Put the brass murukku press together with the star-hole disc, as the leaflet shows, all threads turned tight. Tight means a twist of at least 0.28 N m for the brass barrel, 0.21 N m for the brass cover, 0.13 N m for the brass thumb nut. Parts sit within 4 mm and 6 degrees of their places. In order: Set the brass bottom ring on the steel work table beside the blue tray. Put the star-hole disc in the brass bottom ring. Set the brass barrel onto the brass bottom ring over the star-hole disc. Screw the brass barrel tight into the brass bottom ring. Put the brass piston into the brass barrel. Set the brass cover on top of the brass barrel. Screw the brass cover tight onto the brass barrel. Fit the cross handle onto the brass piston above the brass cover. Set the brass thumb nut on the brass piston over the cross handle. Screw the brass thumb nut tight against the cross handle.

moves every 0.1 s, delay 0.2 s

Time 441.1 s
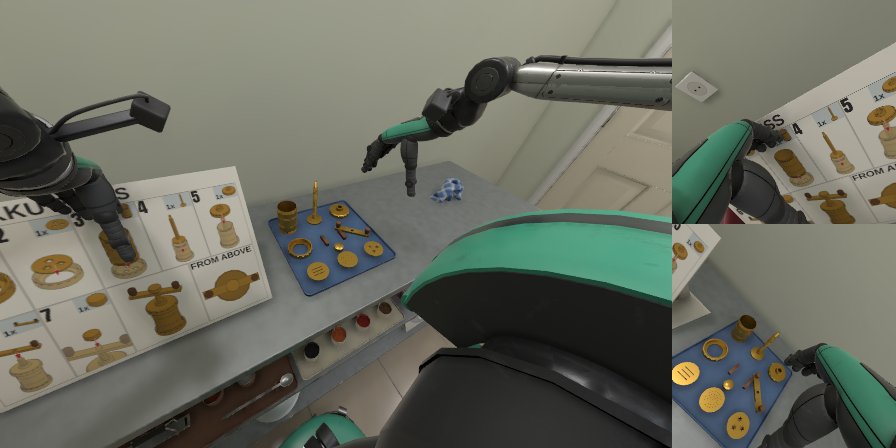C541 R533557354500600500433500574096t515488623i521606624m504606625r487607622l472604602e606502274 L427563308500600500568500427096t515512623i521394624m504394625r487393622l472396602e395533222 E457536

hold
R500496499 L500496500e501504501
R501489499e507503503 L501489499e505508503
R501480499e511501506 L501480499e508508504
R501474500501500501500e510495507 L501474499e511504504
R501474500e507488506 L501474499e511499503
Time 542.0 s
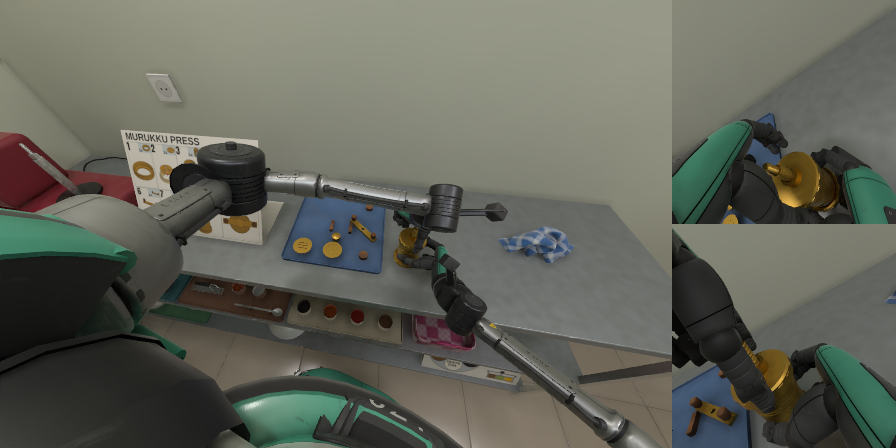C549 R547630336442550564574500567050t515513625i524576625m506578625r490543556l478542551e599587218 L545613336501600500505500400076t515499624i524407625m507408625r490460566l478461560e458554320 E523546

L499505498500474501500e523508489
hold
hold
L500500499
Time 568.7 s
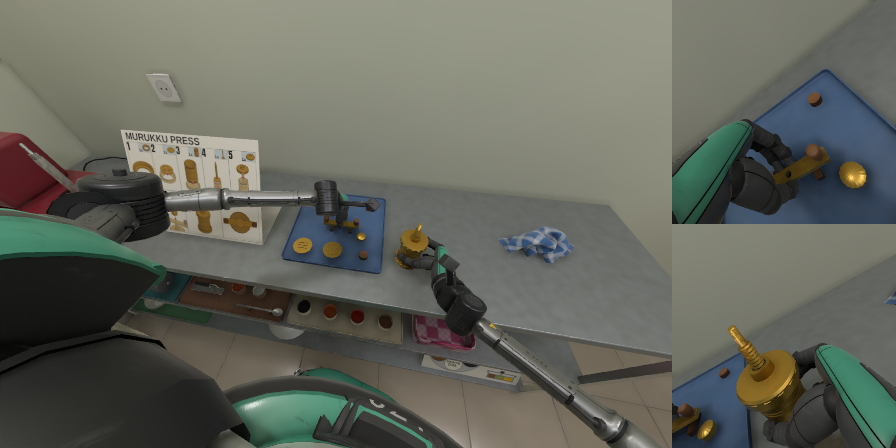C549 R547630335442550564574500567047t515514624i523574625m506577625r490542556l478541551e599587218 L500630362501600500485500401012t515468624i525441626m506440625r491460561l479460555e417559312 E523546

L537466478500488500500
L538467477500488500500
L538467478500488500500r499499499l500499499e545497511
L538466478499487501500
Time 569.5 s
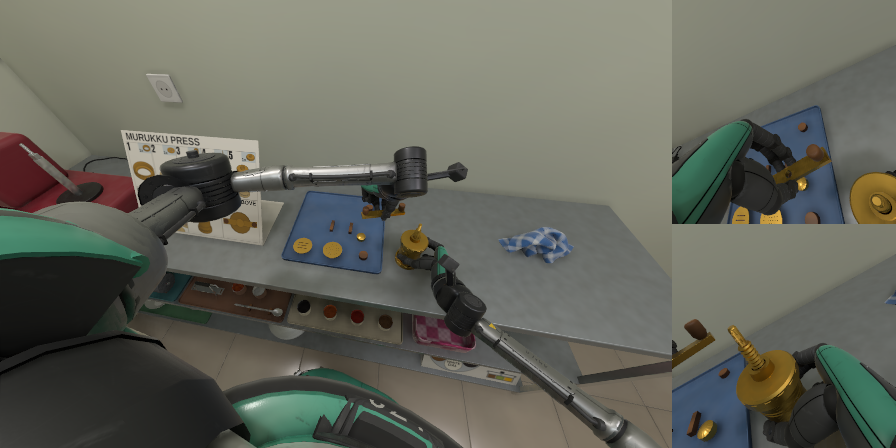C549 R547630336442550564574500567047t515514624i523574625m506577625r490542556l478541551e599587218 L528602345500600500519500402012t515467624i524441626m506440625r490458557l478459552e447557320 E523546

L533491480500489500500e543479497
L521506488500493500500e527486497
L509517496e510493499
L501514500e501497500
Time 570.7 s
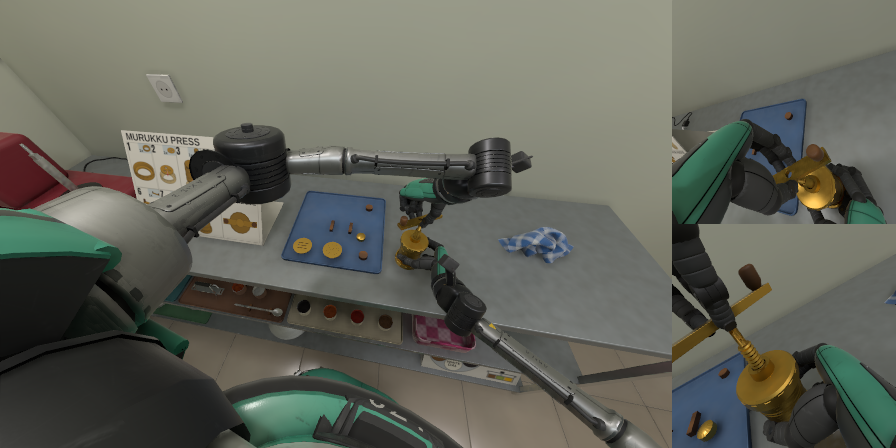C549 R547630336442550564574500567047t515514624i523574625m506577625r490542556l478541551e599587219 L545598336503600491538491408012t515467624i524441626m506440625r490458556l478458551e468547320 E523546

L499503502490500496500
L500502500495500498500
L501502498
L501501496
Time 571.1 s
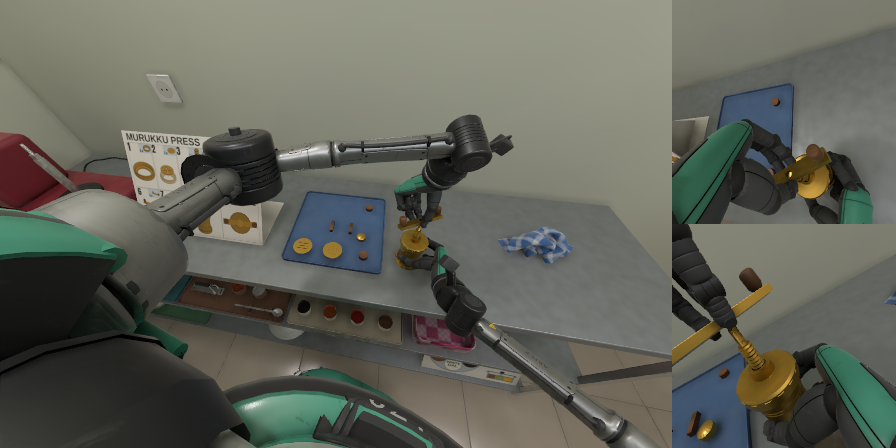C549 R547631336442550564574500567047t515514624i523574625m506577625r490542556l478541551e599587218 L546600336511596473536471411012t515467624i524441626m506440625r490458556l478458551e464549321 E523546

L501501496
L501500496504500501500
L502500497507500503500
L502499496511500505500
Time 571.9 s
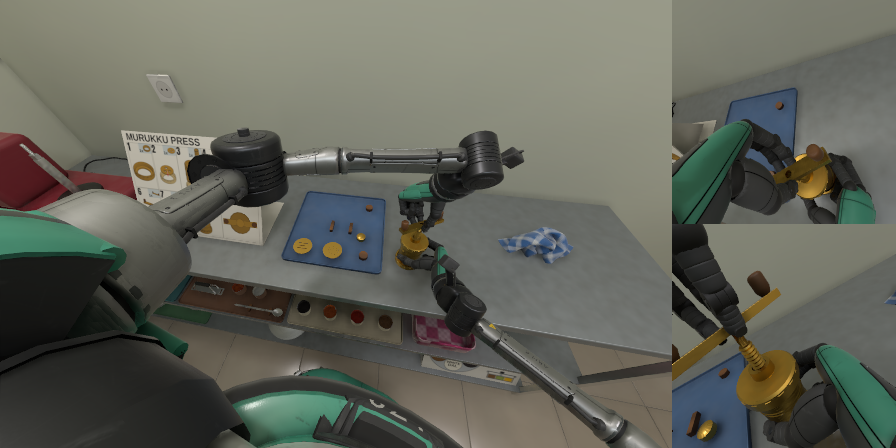C549 R547631336442550564574500567047t515514624i523574625m506577625r490542556l478541551e599587218 L546601334506599486537485408012t515467624i525441626m506439625r490458556l478458551e468549320 E523546

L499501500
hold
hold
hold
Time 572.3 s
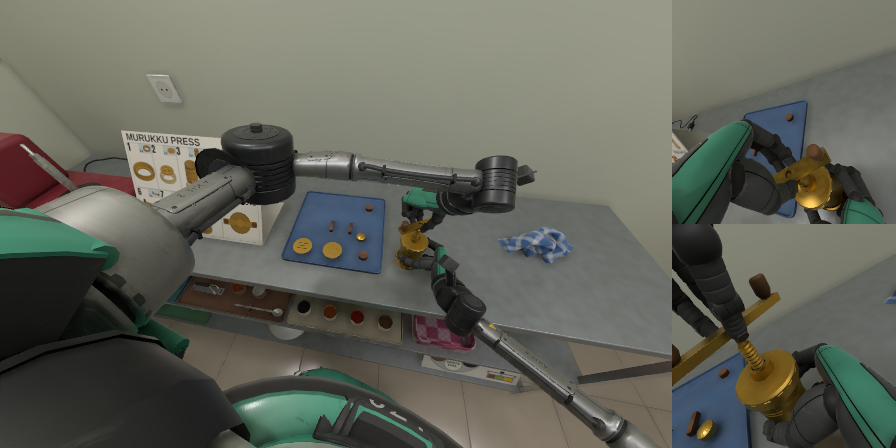C549 R547631336442550564574500567047t515514624i524574625m507577625r489543556l478542551e599587218 L546601335500600500538500407012t515467624i524441626m506440625r490458556l478458551e471547319 E523546

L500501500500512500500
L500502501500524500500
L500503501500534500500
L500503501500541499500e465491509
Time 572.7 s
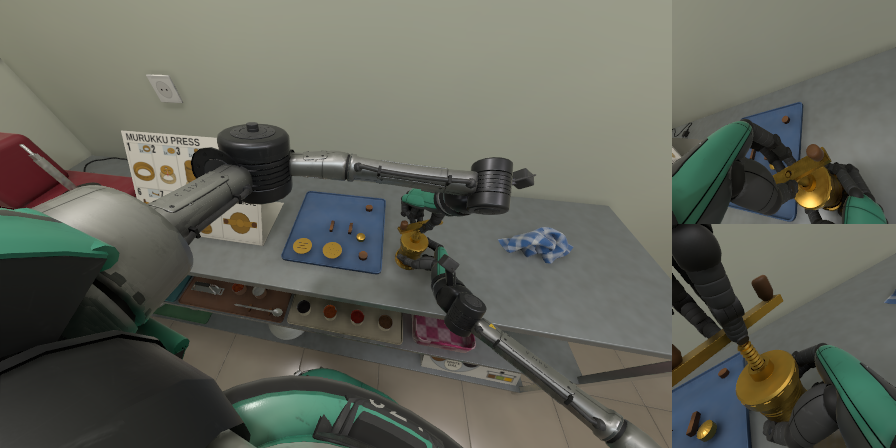C549 R547631336442550564574500567047t515514624i524574625m507577625r489543556l478542551e599587218 L546602335500600500527500404012t515467624i524441626m506440625r490458556l478458551e469547320 E523546

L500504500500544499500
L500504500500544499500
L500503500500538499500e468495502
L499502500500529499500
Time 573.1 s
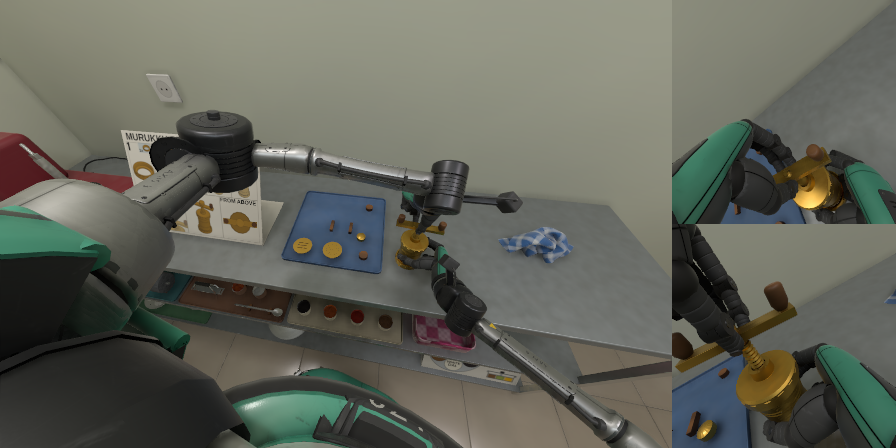C549 R547630336442550564574500567047t515514624i524574625m507577625r489543556l478542551e599587218 L546603335500600500470500405012t515467624i524441626m506440625r490458556l478458551e456544323 E523546

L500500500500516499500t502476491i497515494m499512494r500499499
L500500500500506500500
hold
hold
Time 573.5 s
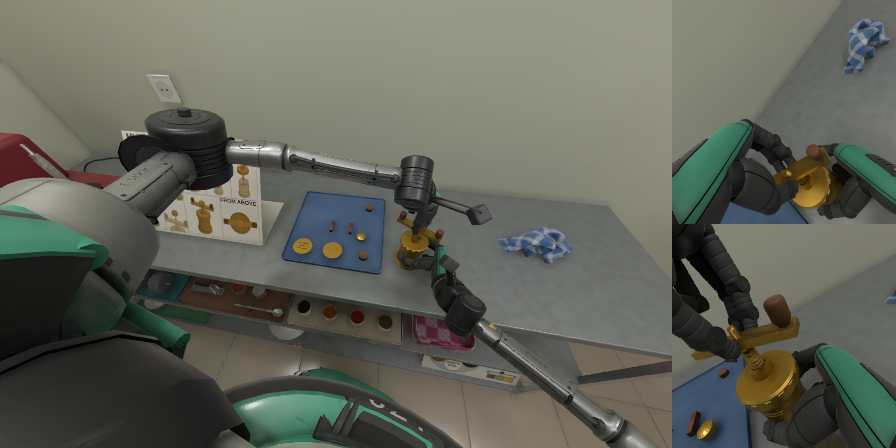C549 R547631336442550564574500567047t515514624i524574625m507577625r489543556l478542551e599587218 L546605335500600500439500421012t514468624i525441626m506440625r490457556l478458551e446543323 E523546

Rt502528494i498487497m499484495 Lt502481494i497511496m500509496
Rt500510499i499496499m500494499 L500498500t501493498i499504499m500503499
Rt500499500i500501500m500501500 L500497500t500501500i500499500m500499500
Rt500499500 L500497500i501498500
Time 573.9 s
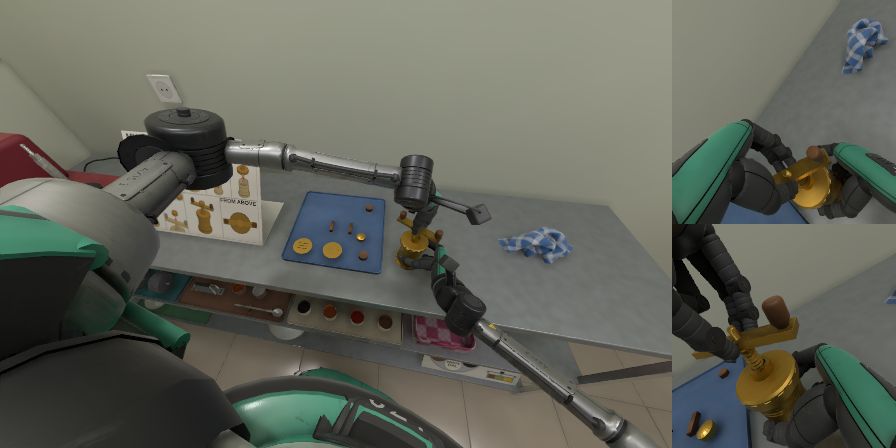C549 R547631336442550564574500567047t515514624i524574625m506577625r489543556l478542551e599587218 L546605335500600500438500421013t514468624i524441626m507440625r490457556l478458551e446543323 E523546

Rt500499500i500502500m500502500 L500497500t500501500i500498500m500498500
Rt500499500i500502500m500502500 L500495500t500502500i500498500m500498500
Rt500496500i500507500m500505500r500499501l500499501 L500487499t500505500i500493500m500494500r500501501l500501501
R501499498t500491500i500512500m500510500r500499502l500500503 L499478500t501510500i500489500m500490500r500501502l500501504
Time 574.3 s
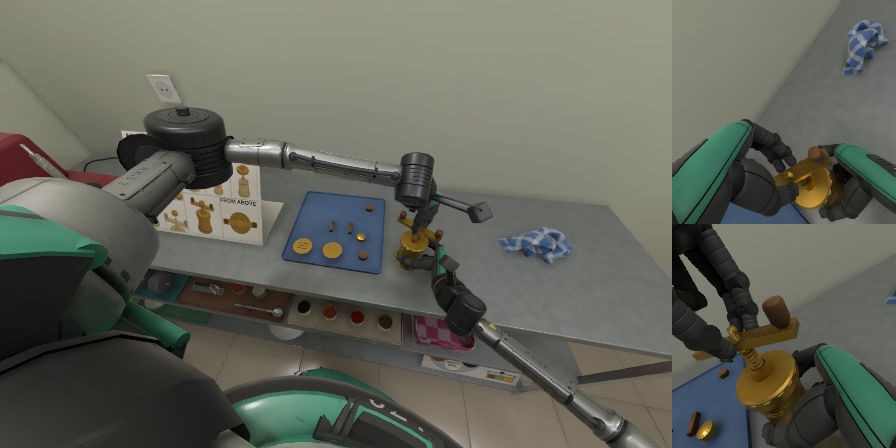C549 R547631336442550564574500567052t515511624i524577625m507580625r489543556l478542551e599587218 L546604335500600500439500421017t514470625i525439626m506437625r490457556l478458551e446543324 E523546

R508498491t500490500i500514500m500512500r500498506l500499504 L495467502t501508500i499490500r500501505l500501503e493484501
R516496483t500494500m500508500r500499504l501498506 L488462505500501500500r500501504l501501506e486480501
R523493475r501497504 L476472511500505500500r500501506e470485498
R527489471r501498503l501500502 L464489517500510500500r500501505l501501504e457495494
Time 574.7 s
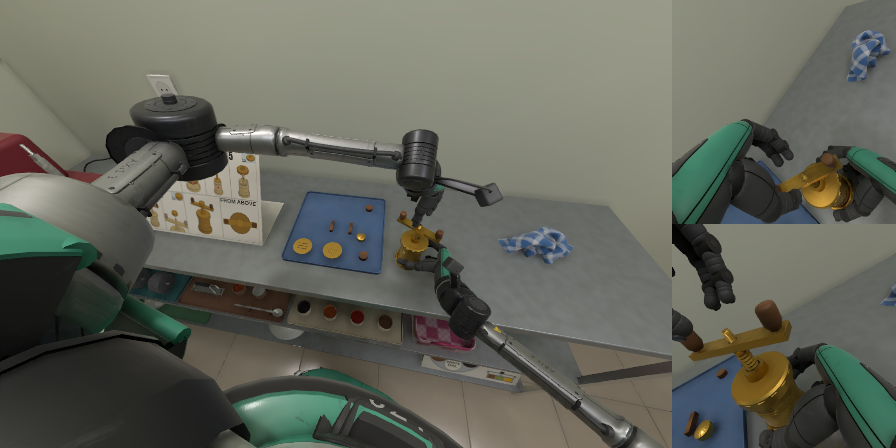C549 R550630333442550564574500567074t515502624i524590625m507591625r490541560l478541554e600586217 L545593335500600500439500421036t515479625i524428626m506428625r490458559l478460554e445539324 E523546

R525477477503496503500r500499503l501500502e517480468 L458504522500511500500r500501504e453501490
R520469485506493506500r500500502e512484470 L457516523500510500500e456505488
R517461493508491508500e507488475 L460523521500510500500r500500501
R514460497508491508500r500501501l500499501e504491481 L464528519500510500500
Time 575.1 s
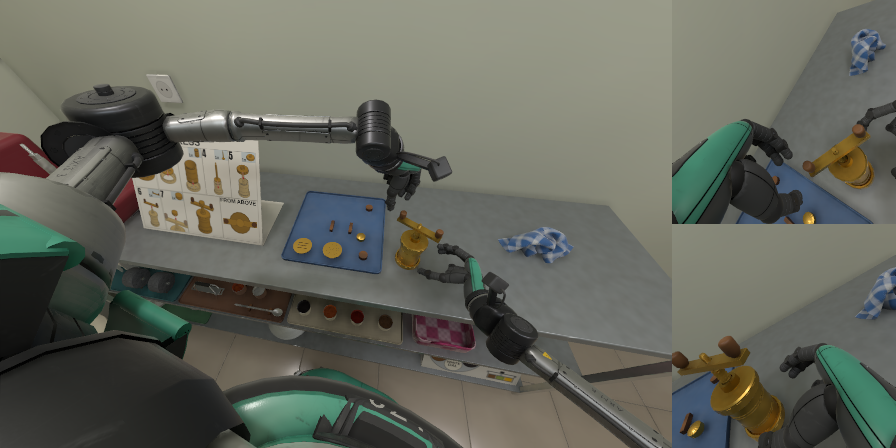C549 R560623323438547564572500569077t515501624i524592625m507592625r490539564l479540558e607579205 L530590343500600500429500430038t515480625i524427626m507427626r490460565l479461559e429535322 E523546

R510463499507492507500r500501501e503492487 L470535516500507500500
R507470500505494505500e504492493 L476540514500504500500
R505483500503496503500 L483545509500502500500
Rr500500501 L490545505
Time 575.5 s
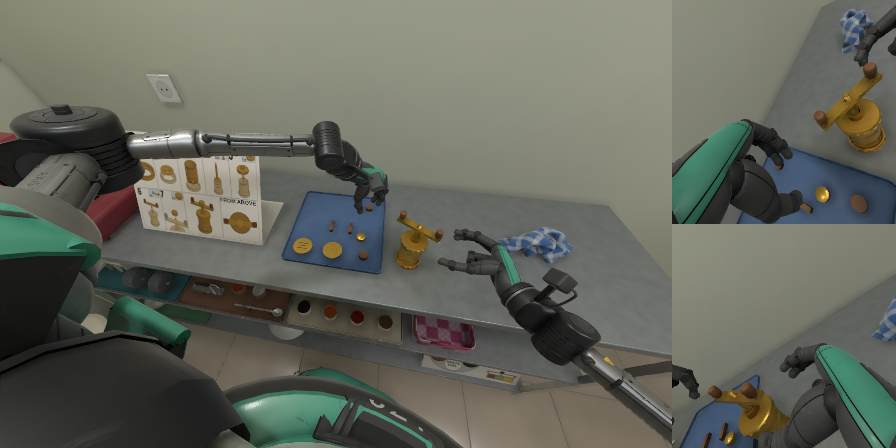C549 R564607322427533560563500578077t515501624i524592625m507592625r490540565l479539560e610574197 L516603350500600500421500439038t515480625i524427626m506427626r490460566l479461559e416539316 E523546

L496538502
L500528500
L500514500
L500505500
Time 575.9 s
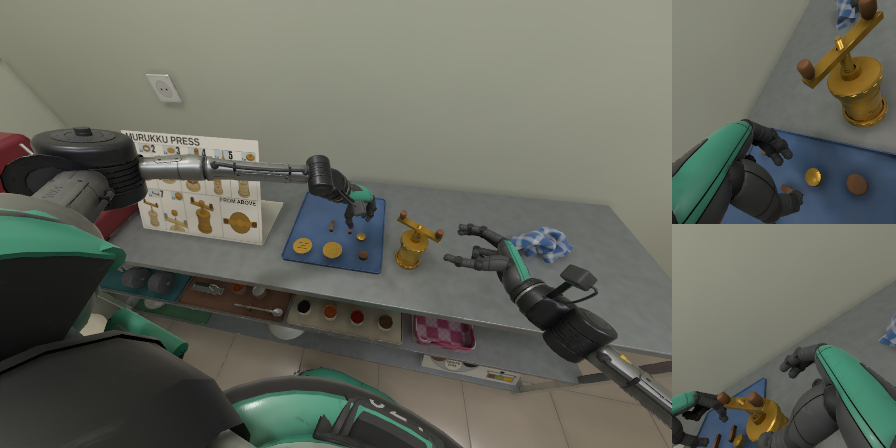C549 R565604321425531558561500579077t515501624i524592625m507592625r490540566l479539560e611572196 L512620352500600500420500440038t515480625i524427626m506427626r490460566l479461559e415545315 E523546

hold
hold
R496500503t500503500i500497500m500497500 L504509499
R492500505t500509500i500491500m500492500 L507518498
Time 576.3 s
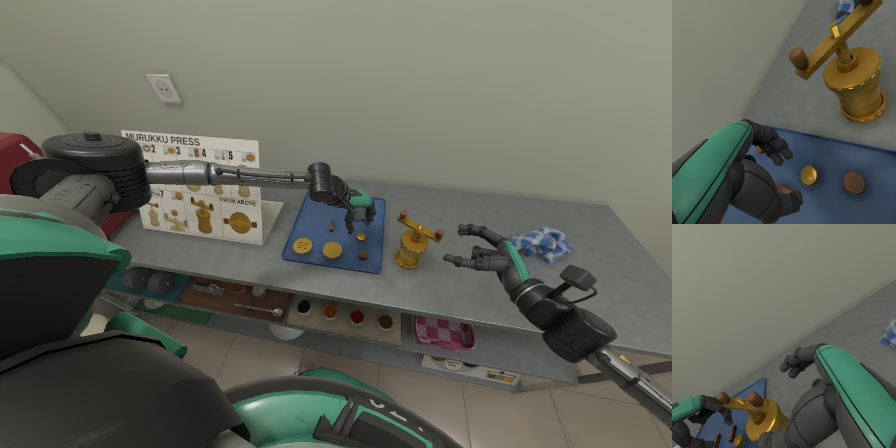C549 R565604322425531558561500579077t515501624i524592625m507592625r490540566l479539560e611572196 L513622352500600500420500440038t515480625i524427626m506427626r490460566l479461559e416547315 E523546

R490499506t500512500i500487500m500488500 L506524498
R491499506t500512500i500488500m500488500 L502523500
R491500505t500501500i500499500m500499500 L501518499
R490499505t501509499i499496500m500496499r500501499l500500499 L500512499e504502501
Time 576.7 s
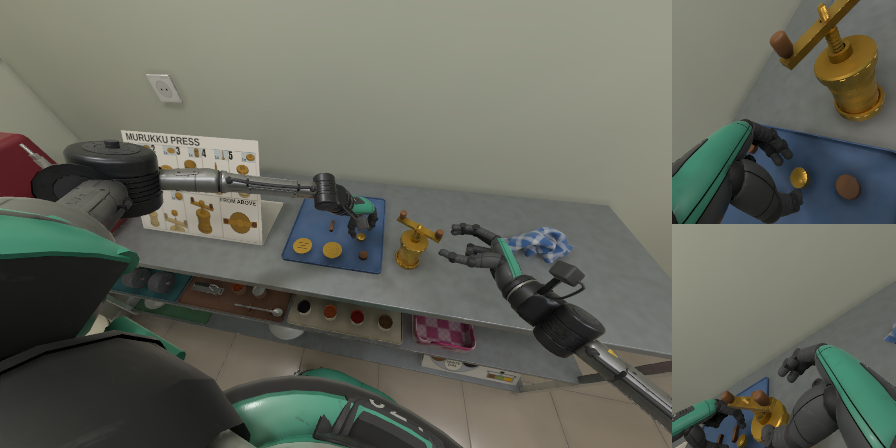C549 R562604323425531558561500579057t515511624i524582625m507583625r490540566l479539560e610574198 L515630351500600500420500440038t515480625i524427626m506427626r490460566l479461559e418550316 E523546

R490499505t500501500i500497500m500497500r500501500l501500500 Le502499501
R492499505t500504500i500495500m500495500 L500501500
R495500503t500508499i500496499m500496499r499500500l500500499
Rt501522496i499490499m499491498r500500497l500500498
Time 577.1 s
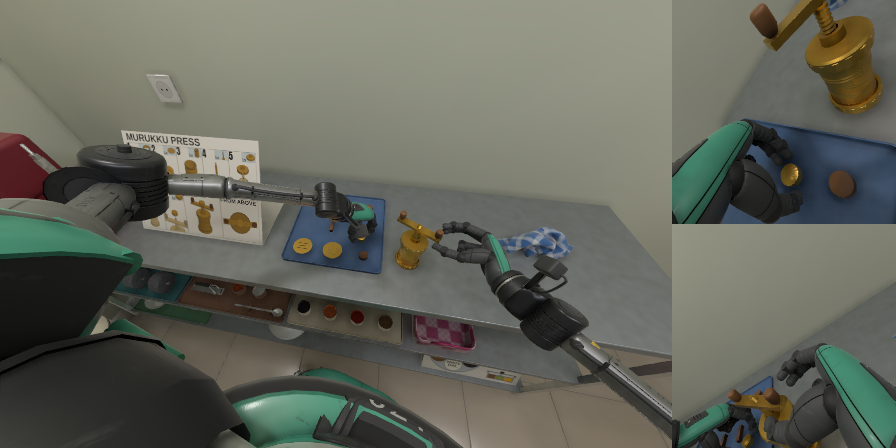C549 R558604326425531558561500579046t515516624i524577625m507577625r490541566l479539559e610575201 L515634351500600500420500440038t515480625i524427626m506427626r490460566l479461559e420552316 E523546

Rt500502500i500499500m500499500r500499500l500501500
Rt500493501i500503500m500502501r500500501l500500501
Rt499494502i501500500m500500501 Lt500496500i500504500m500503500
Rt500502501i500496501m500496501 Lt500494500i500506500m500505500
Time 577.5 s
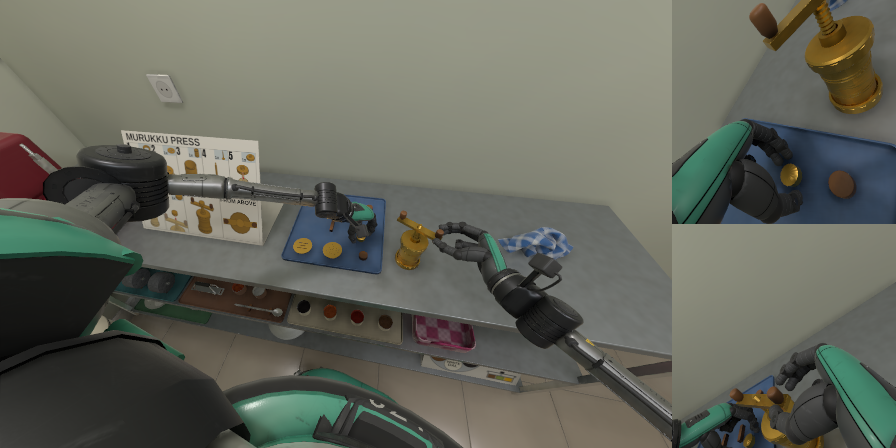C549 R557604326425531558561500579030t516527623i523571625m506572624r490540565l479539559e609576202 L515634351500600500420500440038t515480625i524427626m506427626r490460566l479461559e420552316 E523546

Rt500504500i500497500 Lt500494500i500506500m500505500
Rt500505500i500496500m500495500 Lt500495500i500507500m500506500
Rt500504500i500495500m500495500 Lt500495500i500506500m500506500
Rm500495500 Lt500495500i500507500m500506500
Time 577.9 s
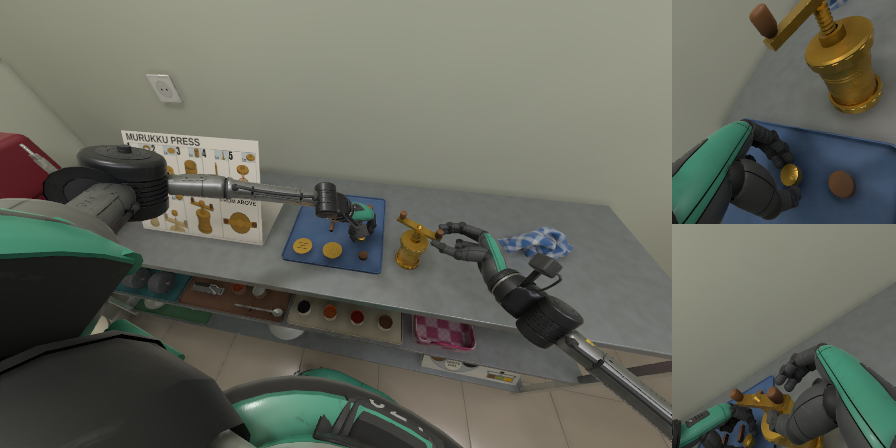C549 R557604326425531558561500579030t515525624i524570625m506570626r490540566l479539560e609576202 L515634351500600500420500440027t515474625i524433626m506432626r490460566l479461559e420552316 E523546

Rt500504500i500495500m500495500 Lt500500499i500502500m500506500
Rt500504500i500495500m500495500 Lt501495499i499504499m500502499
Rt500504500i500495500m500495500 Lt501489497i499506498m500503498r500500498l500500499
Rt500504500i500495500m500495500 Lt501484496i499507497m499504497r500500497l500500497
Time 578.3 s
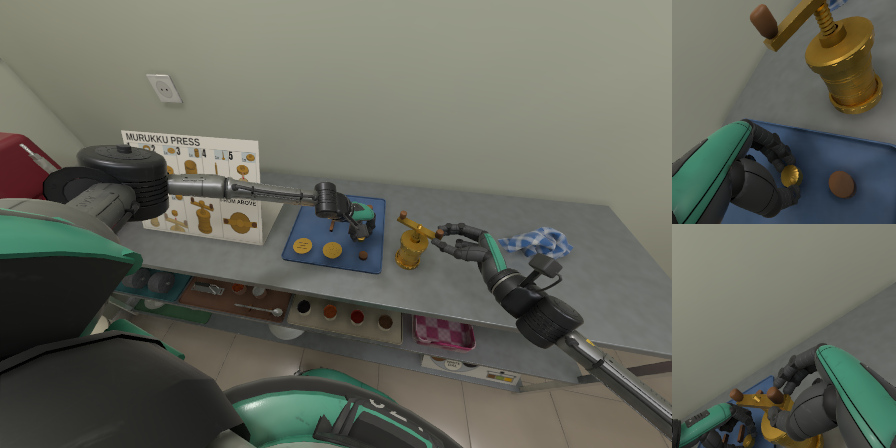C549 R557604326425531558561500579019t515530624i524564625m506563625r490540566l479539560e609576202 L515634351500600500420500440022t515474625i524437626m507438626r490460566l479461559e420552316 E523546

Rt499499500i500495500m500499500 L500500500l501500497
Ri500494500 Lt502485496i499508498m500506498r500500497
Rt500506498i499498499m500497498 Lr500500497l501499498
Rt501513497i499498499m500494498r500500498l500501498 Li498508498l500500498
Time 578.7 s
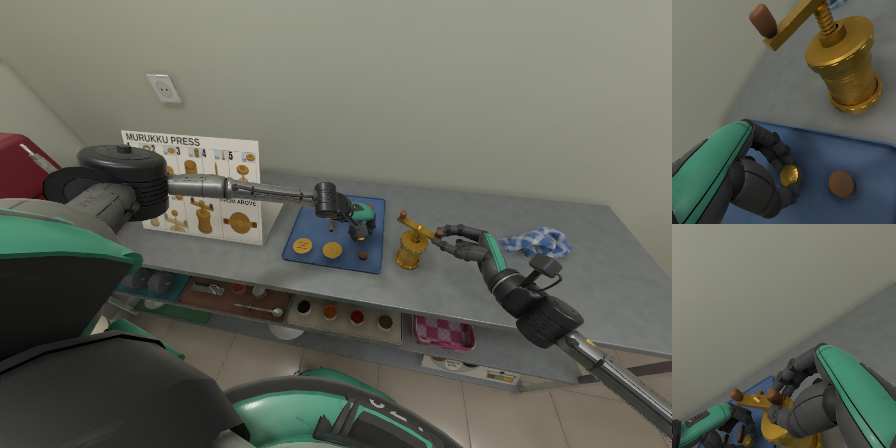C549 R557604326425531558561500579014t515530625i524559626m506560626r490540566l479539560e609576202 L515634351500600500420500440019t514472624i524438625m506437625r491460563l479461557e420552316 E523546

Rt502518495i499496498m500492497r500500497l501500497 Lt502485496r499500497l500500498
Ri499494497l501501497 Li498509497l500500498
Ri499493497r500500497l501501497 L500498500r500499497l500499498
Rm499491496r500500497 L500487500t502484496m499507497r500499498l500499498
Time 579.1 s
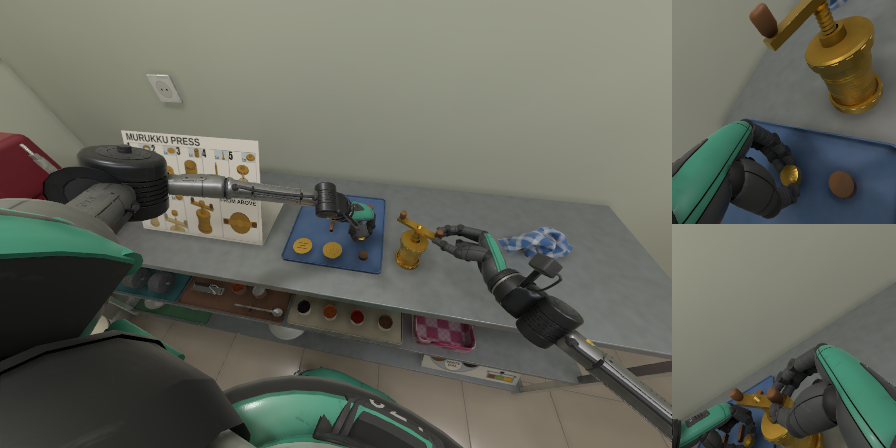C549 R557604326425531558561500579011t515533624i524559626m507560626r490540564l479539557e609576202 L515634351500600500420500440019t515472624i524438626m507437625r490460559l479461554e420552316 E523546

Rl500500498 L500473500
Rr500500497l500500498 L500458500
L500449499m500506498r500499499l500499499
Rm499492497r500501497l500501498 L501445498
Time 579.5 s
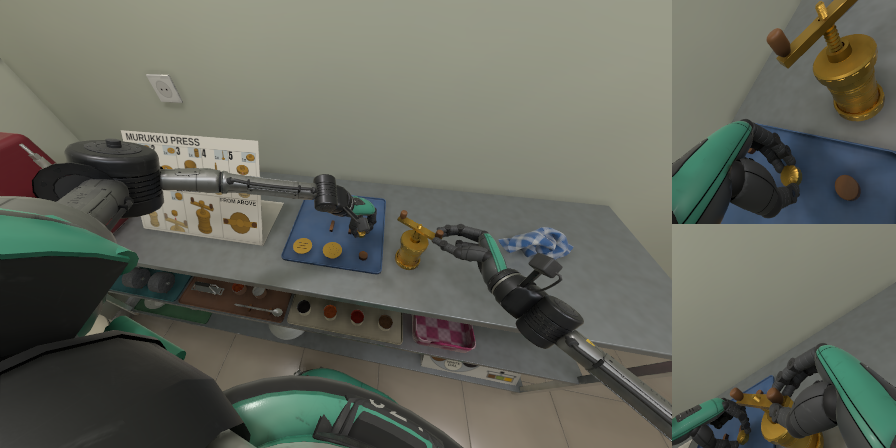C549 R557604326425531558561500579011t515533624i524559625m506560625r490540561l479540555e609576202 L515627351500600500420500440019t515472624i524438626m506438625r490459557l479460552e419550316 E523546

L504446498e495477501
L511448494499502500500r499498499
Rr500501498l500501498 L519452489499504500500
R500500500 L530460483500509500500
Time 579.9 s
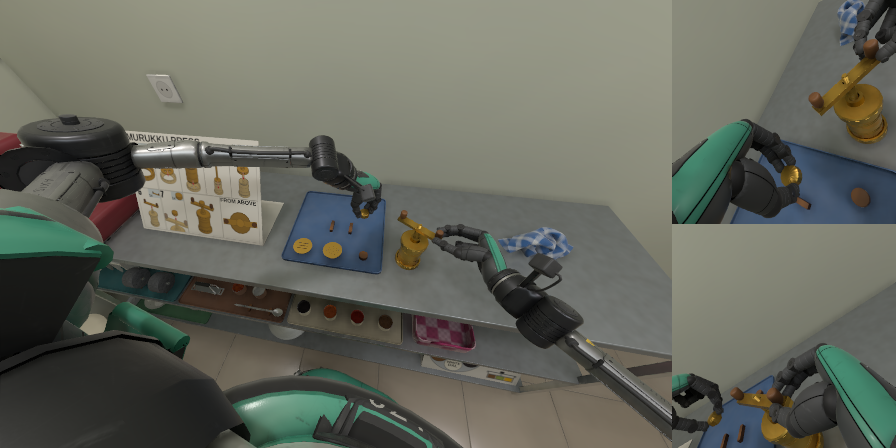C549 R557604326425531558561500579011t515533624i524559625m506559625r490541558l478541552e609576202 L516605351500600501420501440019t514472624i524438626m506438625r490458556l478459551e415541316 E523546

L538468480500514500500
Rr499502499 L543477477500516500500e533491513
L545485476500516500500e537493512
L543498477500514500500e537499510
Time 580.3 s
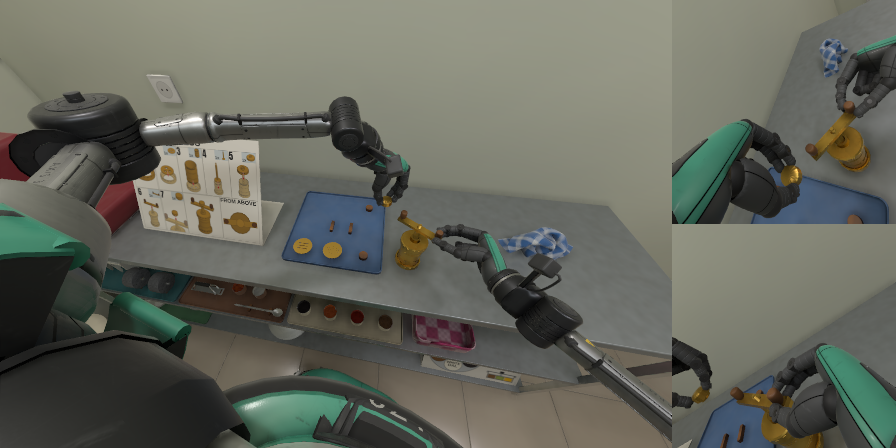C549 R557604326425531558561500579011t515533624i524559625m506559625r490542556l478542551e609576202 L529589344500600500412500452019t514472624i524438626m506438625r490457556l478459551e422536319 E523546

L537510480500512500500
L522521488500507500500
L509522496
L501515499
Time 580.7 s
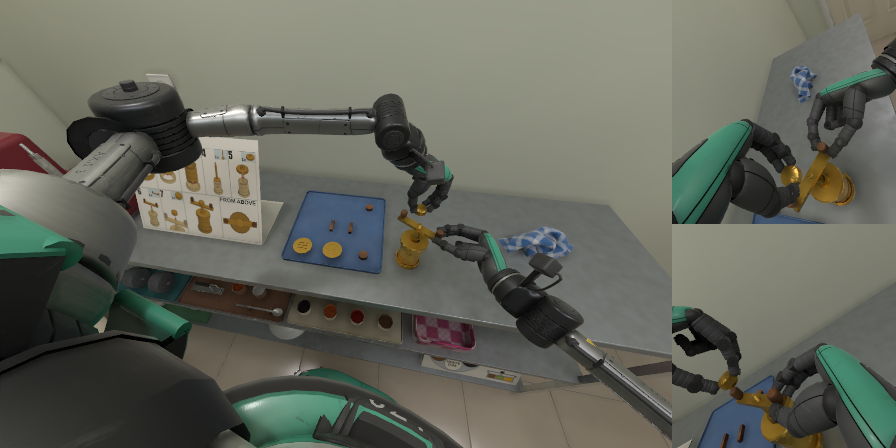C549 R557604326425531558561500579011t515533624i524559625m506559625r490543555l478542551e609576202 L545590335499600500405499470019t515472624i524438626m506438625r490457556l478459551e436535323 E523546

hold
hold
hold
L504500502498500506500
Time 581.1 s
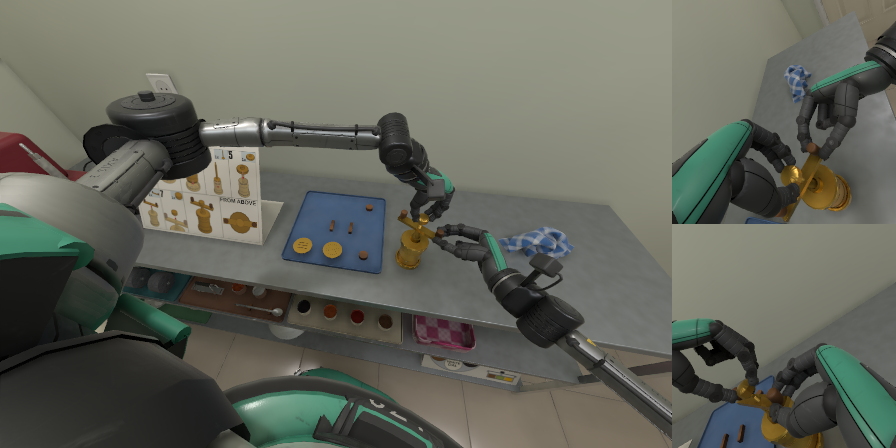C549 R557604326425531558561500579011t515533624i524559625m506559625r490543555l478542551e609576202 L546595334500600500404500471019t515472624i524438626m506438625r490457556l478459551e439538323 E523546

L507501502496500513500
L508502502495500516500
L506503501495500516500
L504502501496500513500
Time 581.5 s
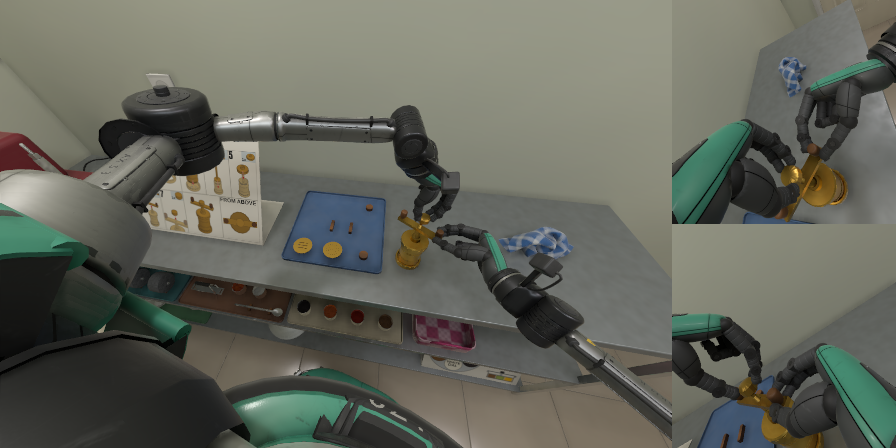C549 R557604326425531558561500579011t515533624i524559625m506559625r490543555l478542551e609576202 L548595335488599497405488471019t515472624i524438626m506438625r490457556l478459551e444537324 E523546

L502502500497500510500
L500503499
L498503499
L496502499500500500500
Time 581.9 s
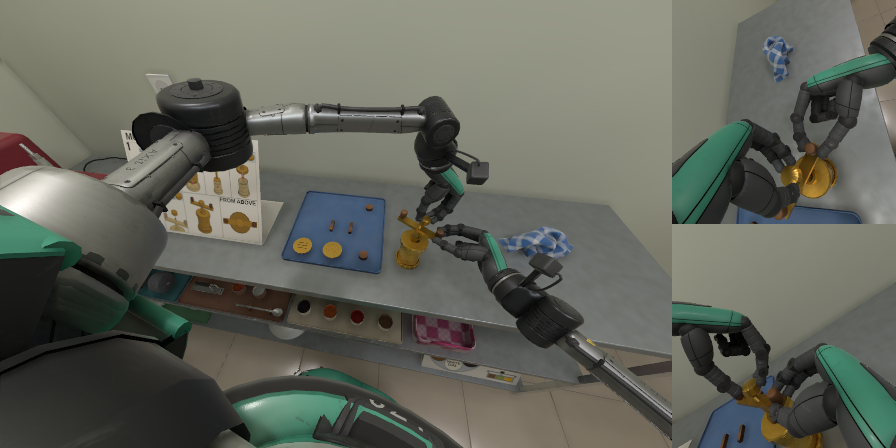C549 R557604326425531558561500579011t515533624i524559625m506559626r490543555l478542551e609576202 L548597335471595491409470472019t515472624i524438626m506438625r490457556l478459551e456535324 E523546

L495501499
L495501499501500497500e490498501
L496500499503500492500i499506498m500505498
L495501499504500488500t500499500i500502500m500502500r500500501
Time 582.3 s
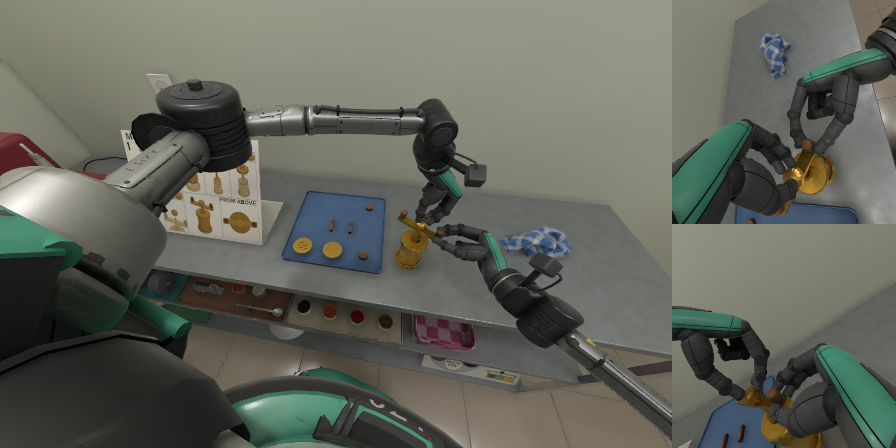C549 R557604326425531558561500579011t515533624i524559625m506559626r490543555l478542551e609576202 L547597335471595491409470472007t515463623i524442624m506441624r490457556l478459551e455535324 E523546

L494502499504500486500m500501500r500501502l501500502
L494503500504500484500m500501500r500501503l501501502
L495504500505500485500i499503499m500502499r500501503l501501503
L497505500503500490500i499503499
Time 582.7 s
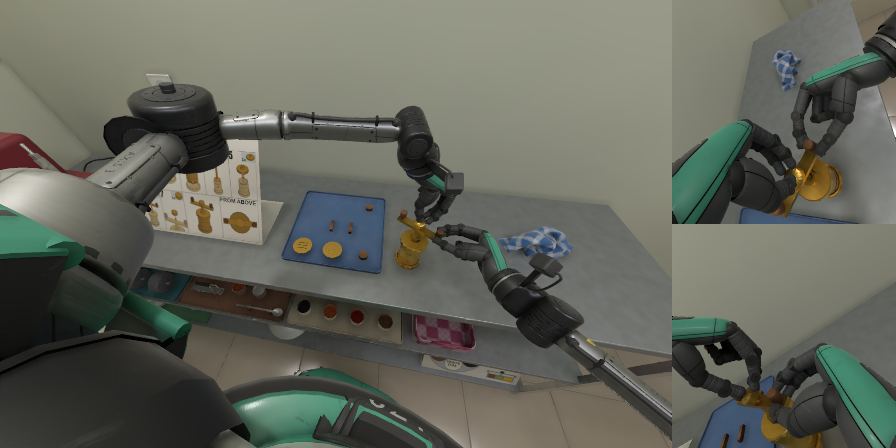C549 R557604326425531558561500579011t515533624i524559625m506559626r490543555l478542551e609576203 L546597334488599497405488471005t516461622i524442625m506441625r490458557l478459552e446536324 E523546

L499506500t499499500i499503499m500503499
Lt499498500i499503499
L501507501t499497500i499504499m500504498r500500499l500500499
Lt500496499m500505498r500500498l500499498
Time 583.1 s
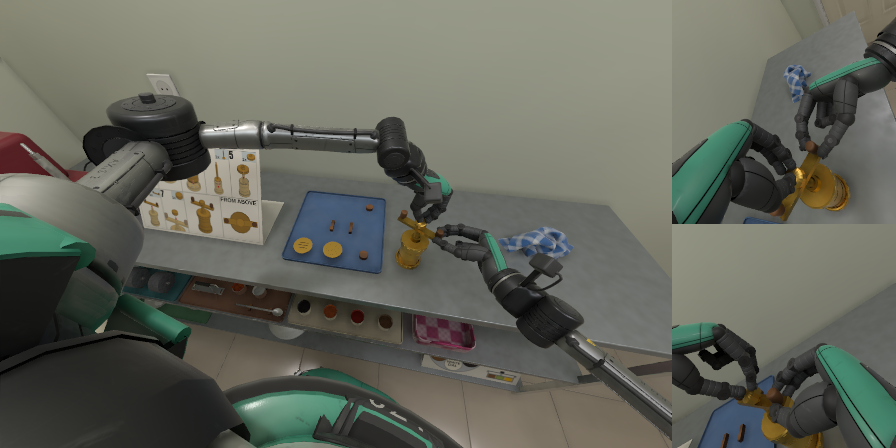C549 R557604326425531558561500579011t515533624i524559625m506559626r490543555l478542551e610576203 L546596334500600500404500471003t517460622i523443625m506441625r490458560l479460554e439538324 E523546

hold
L500506501t500494498i499506498m500506497r500499498l500499498
L500504501
L500500500
L500497500
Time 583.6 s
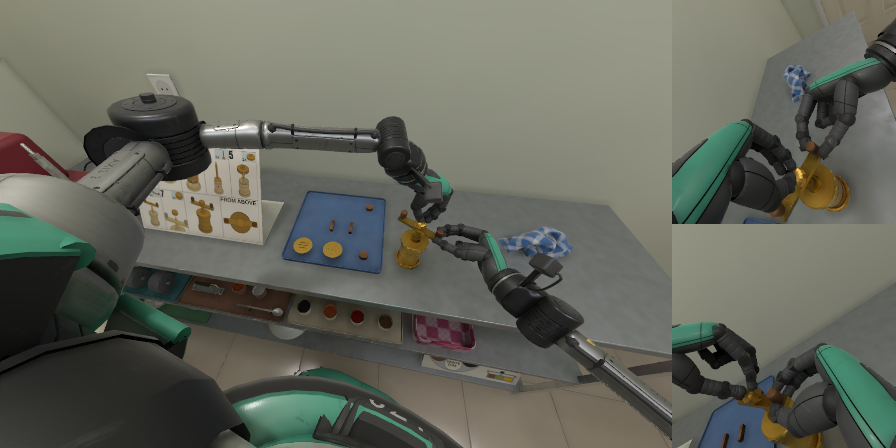C549 R557604326425531558561500579011t515533624i524559625m506559625r490543555l478542551e609576203 L546596334500600500404500471002t517460622i523444625m507441625r490458557l478459552e439538324 E523546

L500495500
L500494500
hold
Lr500499499l500500499
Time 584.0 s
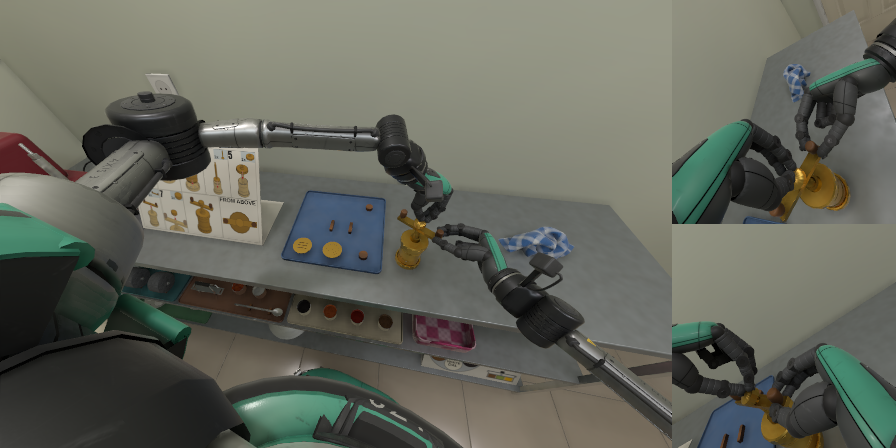C549 R557604326425531558561500579011t515533624i524559625m506559626r490543555l478542551e609576202 L546596334500600499404499471000t517457621i523445625m507442625r490457557l478458552e438538323 E523546

hold
L501498501
L504498503
Rt501514496m500491496 L506498504
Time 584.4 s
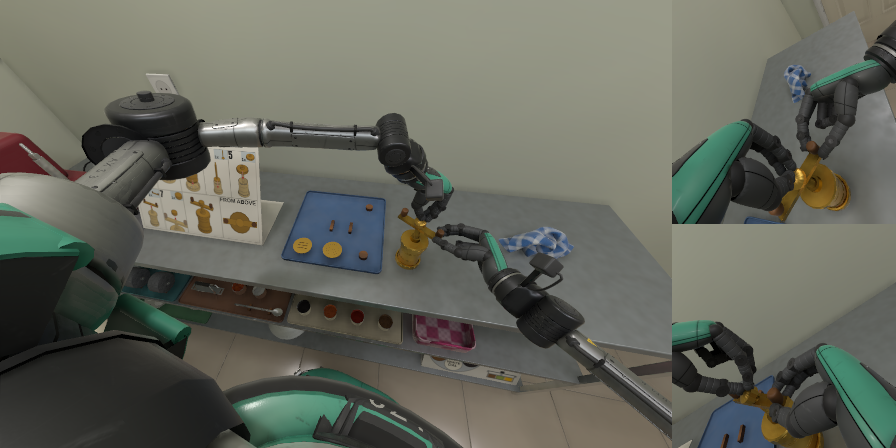C549 R557604326425531558561500579011t515533624i524558625m506559626r490543555l478542551e609576202 L546595334500600500404500471000t517457621i523445625m507442625r490457556l478458551e438538323 E523546

L505498503
hold
hold
L500498500
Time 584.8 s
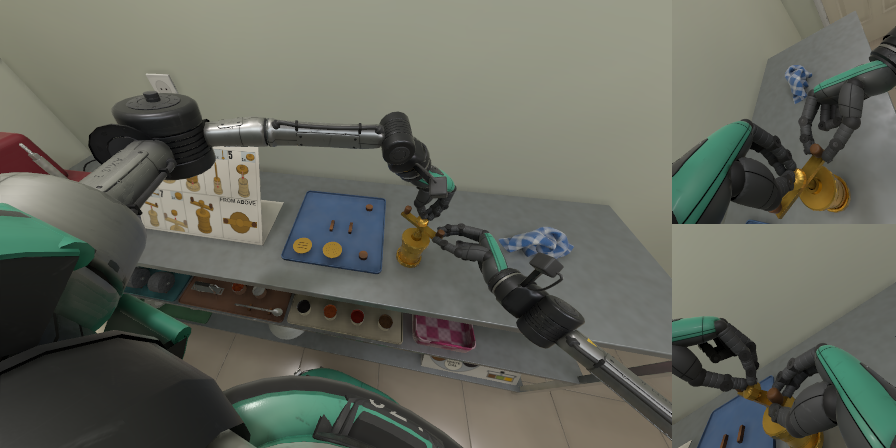C549 R557604326425531559561500579011t516532625i524558625m506559625r490543555l478542551e609576202 L548595335500600500404500471000t517457621i523445625m507443625r490456556l478458551e440538323 E523546

L500498501
L500498504
L499498507
L499498507
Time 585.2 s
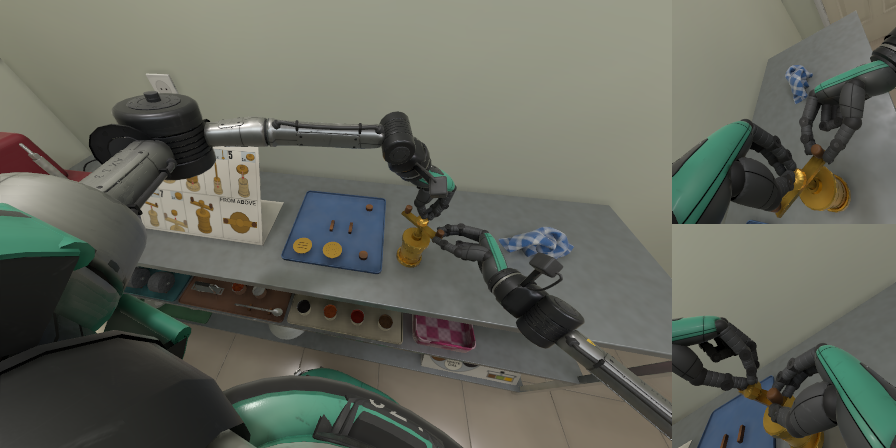C549 R557604326425531559561500579011t516532625i524558625m506559625r490543555l478542551e609576202 L548595336500600500404500471000t517457621i523445625m507443625r490456556l478458551e440538323 E523546

hold
L499498502
hold
Lt499498499i499504498
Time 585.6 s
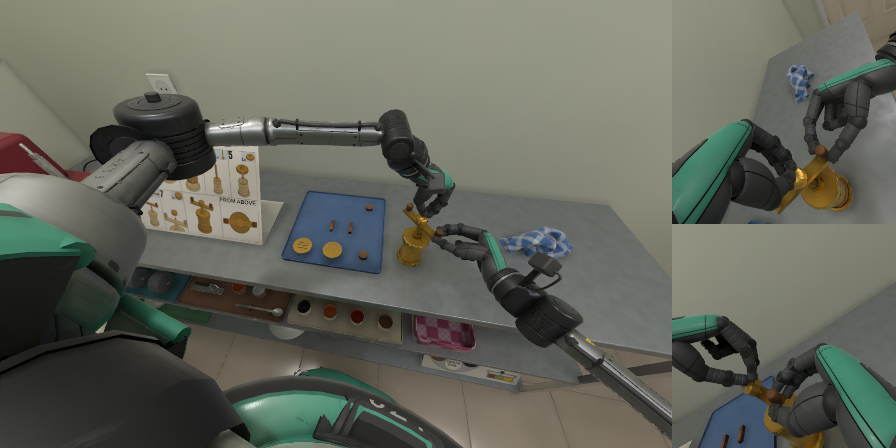C549 R557604327425531559561500579011t516533625i524558625m506559625r490543555l478542551e609576202 L548595337500600499404500471000t518457621i523445625m507443625r490456556l478458551e440538323 E523546

L500500499t499504501i500497500m500496501r500501501l501500501
L500498499t499515503i501488501m500487502r500502505l501502505
L500497499t499522503i501484501m500482502r500502506l500501506
L500497499i501484501m500485501l501502507
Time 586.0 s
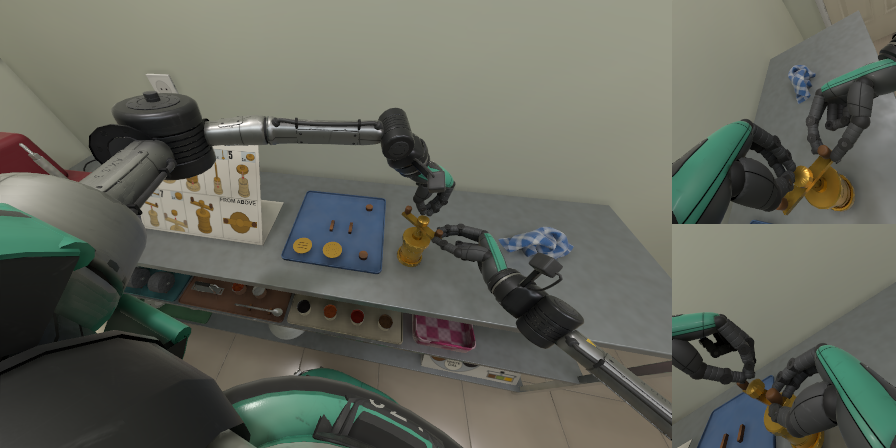C549 R557604326425531558561500579011t516532625i524558625m506559625r490543555l478542551e609576202 L548595338500600500404500471000t516458621i523445624m506444623r490457557l478459551e440538324 E523546

Lt500511501m500492501
Lr500500502
Rt499515495m500493497 Lr500500502l500500501
Lr500500502
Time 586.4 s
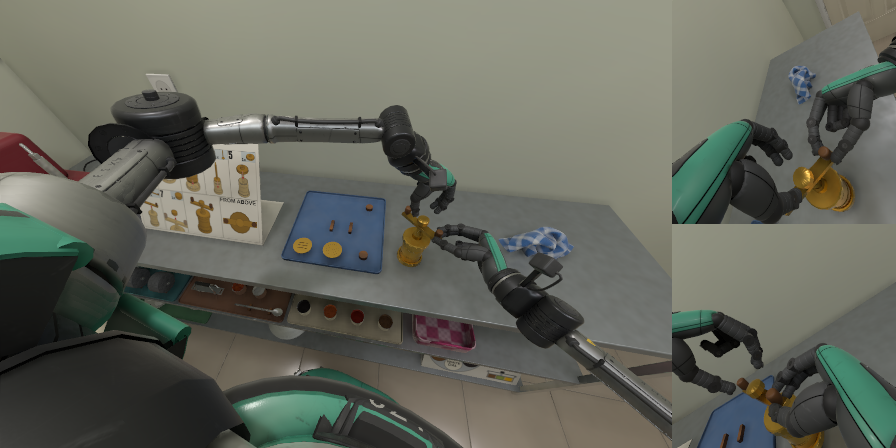C549 R557604326425531558561500579011t516532625i524558625m506559625r490543555l478542551e609576202 L548594338500600500404500471037t515479624i524427625m506427625r490459562l479461559e440538324 E523546

Lr500500502
hold
L500500499500498500500t500497500i500502500m500503500r500501501e501496500
L500500499500488500500i500501500m500501500
L500500499500476500500t500493499i499503500m500503499r500501499l500500499
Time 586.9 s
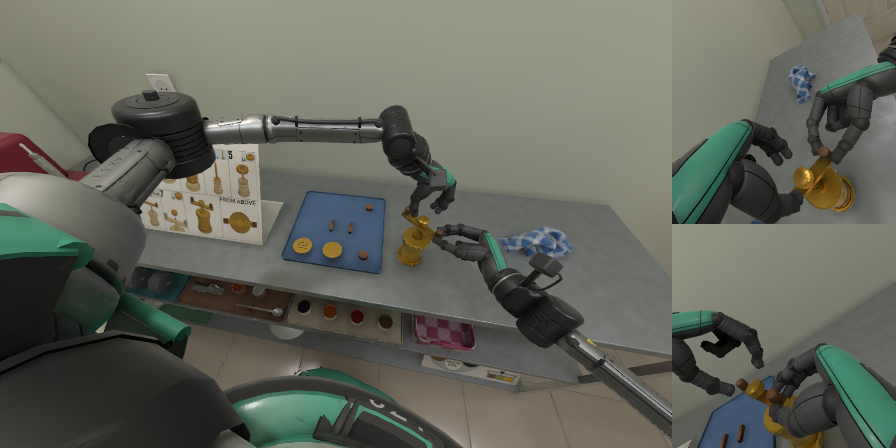C549 R557604326425531558561500579011t515533625i524558625m507559625r490543555l478542551e609576202 L548594338500600500404500471038t515480624i524427625m507427625r490459565l479461560e440538324 E523546

L499503498500463501500t499500500i499500500m500501500r500500501l501500500
L500502498500455501500t500496499i500502499m500503499r499500500
L500502499500451500500t500501500i501501500m500501500r500500501l500500501
L500502499500450500500t500497500i500501500l500499500e538503499
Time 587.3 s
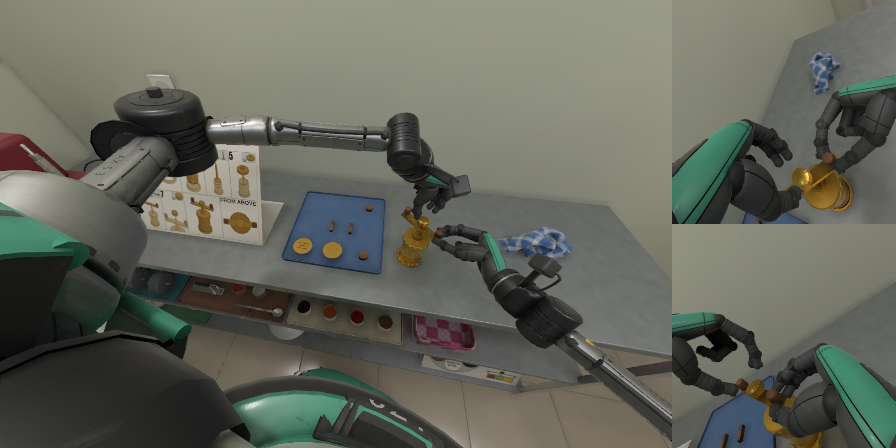C549 R557604326425531558561500579011t515533625i524558625m507559625r490543555l478542551e609576202 L548595337500600500418500442031t515475624i523429625m506430625r490460565l479461559e443537324 E523546

L500502498500449501500t500493499i500503500m500503499r500500498l500500498
L500501498500449501500t501487497i499506499m500506498r500500497e546504494
L500502498500450501500t500503501i500500501m500499501r500500501l500500501
L499503497500451501500i500498501r500500502e544507488
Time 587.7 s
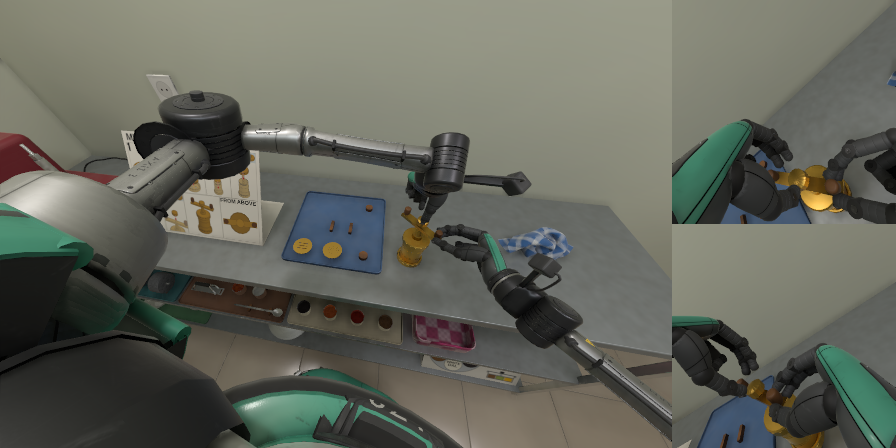C549 R557604326425531558561500579011t515533625i524558625m507559625r490543555l478542551e609576202 L548595337501600500476500403027t515473624i524430625m506431625r490460566l479461559e456539323 E523546

L499504497499456501500e539498488
L500506498499463501500m500499500e534490488
L500506499500478501500e521493492
L500504499e507498497
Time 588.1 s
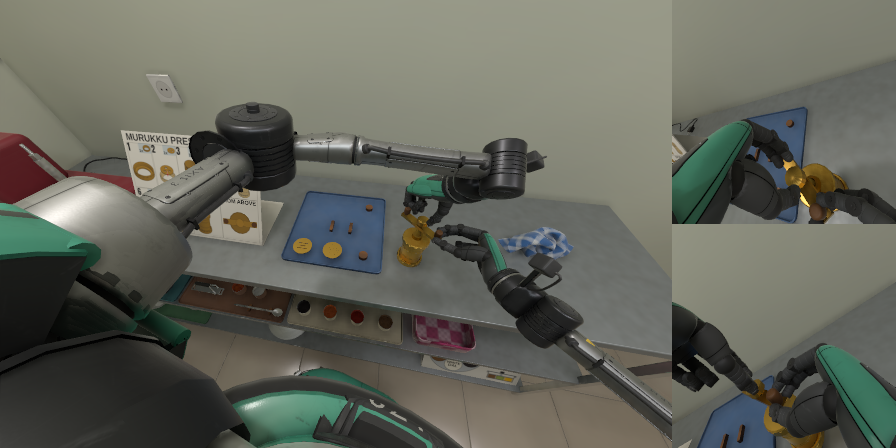C549 R557604326425531558561500579011t515533625i524558625m507559625r490543555l478542551e609576202 L548596336501600500543500410029t515474624i523431626m506431625r490460566l478461560e474540319 E523546

L499503500500499500500
hold
hold
Rt501515495i499494498m499492496
